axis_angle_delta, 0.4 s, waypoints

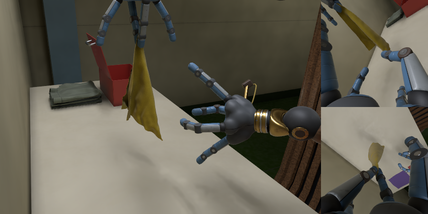R 676 -204 453, 0 0 -100, -2 100 0, 0, tips 0 0 179, 116 0 177, 3 13 185, -116 0 177. L 576 -33 251, 58 -79 -18, -81 -59 0, 60, tips 0 40 179, 146 0 158, 0 -40 179, -140 0 163. Base. Camera 965 577 575, -39 -84 -38, -91 42 2

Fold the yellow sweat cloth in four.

right position: -0.2 -0.4 0.1; rotation: 0.00 0.00 1.00 16.7; thumb: 0.0 2.2 -1.5; index: 0.0 0.0 0.0; middle: -0.3 -4.4 -2.9; ring: 0.0 0.0 0.0
left position: 0.0 0.0 0.0; gripper: 6.0; thumb: 0.0 0.1 0.0; index: 0.0 0.0 0.0; middle: 0.0 -0.1 0.0; ring: -0.6 0.0 -0.6
base: 0.0 0.0 0.0
